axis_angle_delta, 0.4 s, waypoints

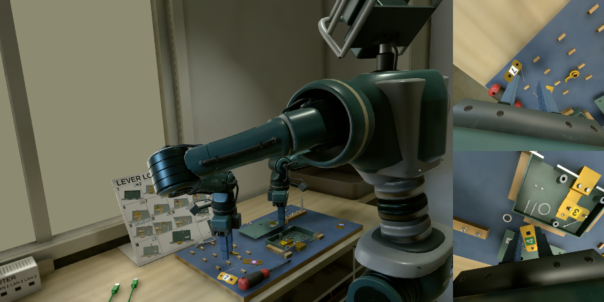R 408 -43 66, 0 -1 -100, -59 81 0, 25. L 351 260 85, 0 0 -100, 57 -82 1, 35. Base. Camera -350 806 550, 76 -62 -19, -64 -77 -7

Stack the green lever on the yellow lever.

right position: -5.1 4.1 0.0; rotation: 0.02 0.00 1.00 38.4; gripper: 1.6
left position: 0.0 0.0 0.0; rotation: 0.02 -0.36 -0.93 0.1
base: 0.0 0.0 0.0
